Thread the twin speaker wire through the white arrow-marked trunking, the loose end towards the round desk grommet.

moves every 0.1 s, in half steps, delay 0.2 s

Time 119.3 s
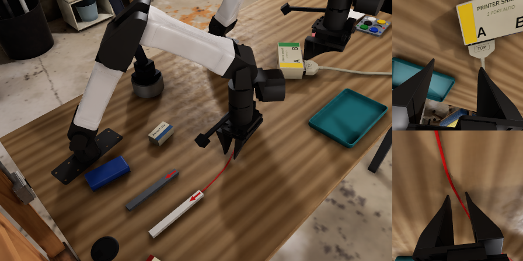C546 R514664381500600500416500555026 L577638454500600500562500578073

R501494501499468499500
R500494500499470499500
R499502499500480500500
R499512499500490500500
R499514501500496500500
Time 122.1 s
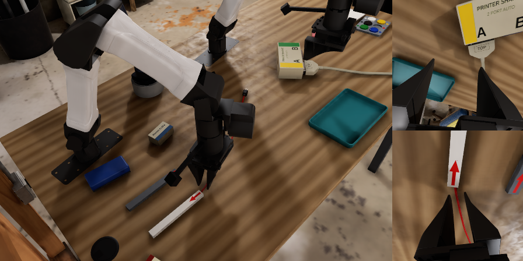C546 R496665359500600500409500542022 L577638454500600500562500578073

R541488577500494500500
R547498586500494500500
R544508586499494501500
R536512574500494503500
R522510546
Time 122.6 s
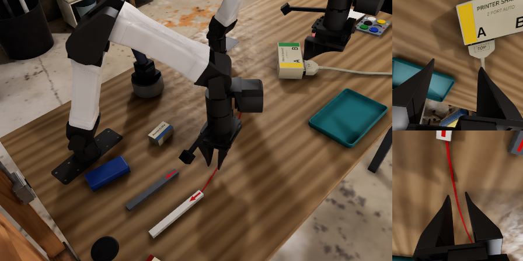C546 R504663374501600500407501537025 L577638454500600500562500578073

R510504521499498501500
hold
hold
R507506496500500503495
R511512492
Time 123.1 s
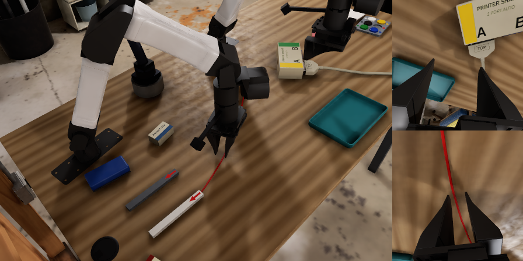C546 R508664382500600500406500535025 L577638454500600500562500578073

R506520494
R496524496500500503500
R493520496
R493518496500500503480
hold
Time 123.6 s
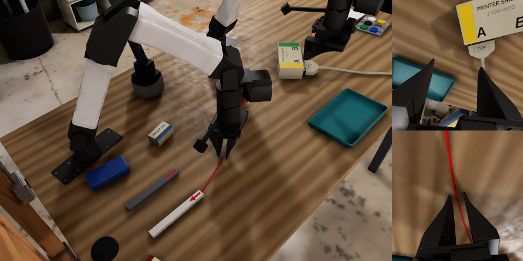C546 R509666382500600500406500535020 L577638454500600500562500578073

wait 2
R500516489
R496500479499502499500
R491486464497504497500
R485482450497506494500
R484484446499506493500
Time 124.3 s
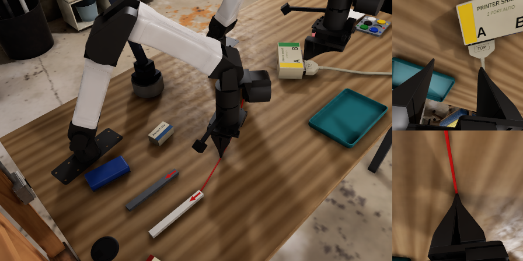C546 R508666381498600501406498535000 L577638454500600500562500578073

R481490443497506494500
R477494442499506496500
R471496444499506499500
R467494449499506499500
R471496456499506499500
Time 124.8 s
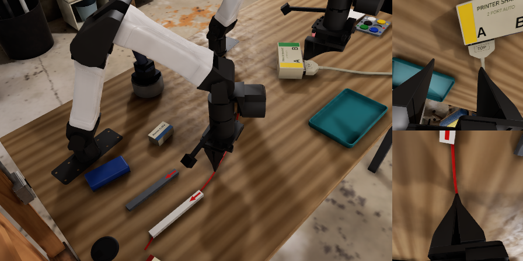C546 R503664369500600500409500540000 L577638454500600500562500578073

R475498463500504497522
R486498477500502497500
R493496490
hold
hold
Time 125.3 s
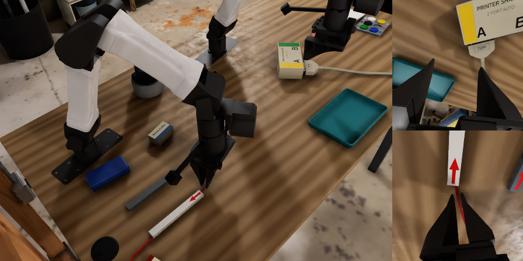C546 R497665359500600500410500544022 L577638454500600500562500578073

hold
R497470497500506497508
R492446497500512497515
R475430494499514499500
R452430488499514499508
R428434478499514499500
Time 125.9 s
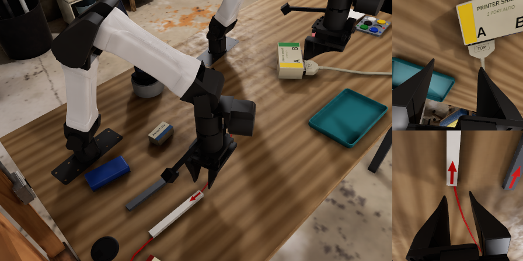C546 R495661359500600500412500548037 L577638454500600500562500578073

R413444467500512500507
R397458457501512501500
R391470447501512501508
R391478445501512501500
R398482446501512501507
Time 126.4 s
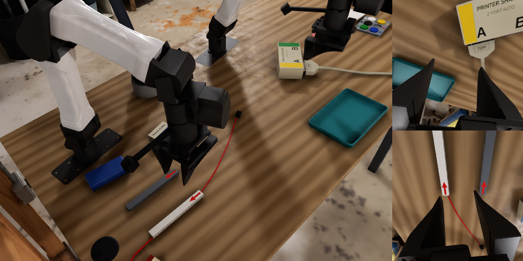C546 R481647353500600500417501556052 L577638454500600500562500578073

R407486450501512501500
R420488455503512500508
R436490457501512499500
R451490461500510500500
R474490476500506500500
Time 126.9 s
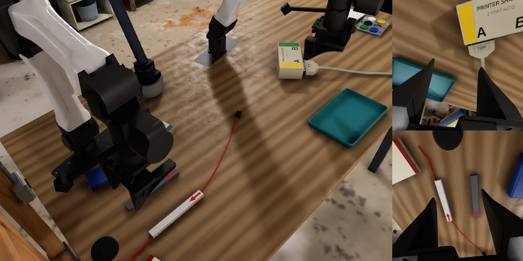C546 R456642338500600499425500566075 L577638454500600500562500578073

R492492489
hold
hold
hold
hold
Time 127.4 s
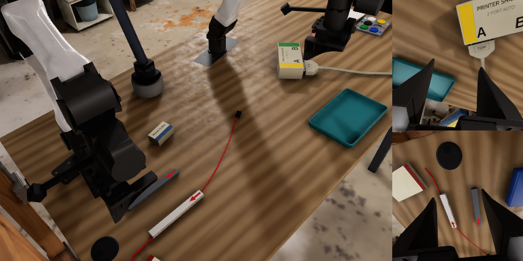C546 R449641332500600499429501570075 L577638454500600500562500578073

hold
hold
hold
hold
hold
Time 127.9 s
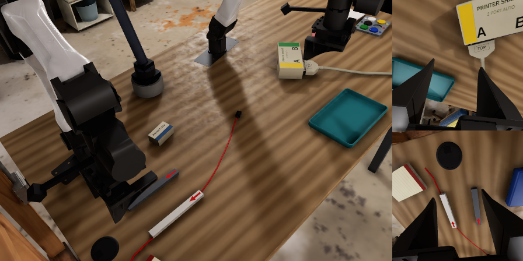C546 R449641332500600499429501570075 L577638454500600500562500578073

hold
hold
hold
hold
hold
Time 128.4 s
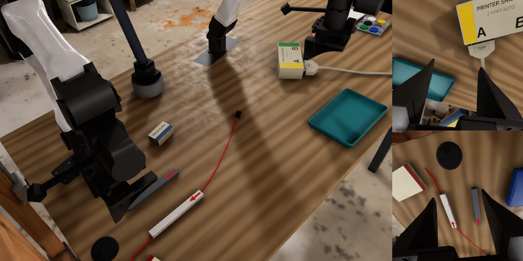C546 R449641332500600499429501570075 L577638454500600500562500578073

done
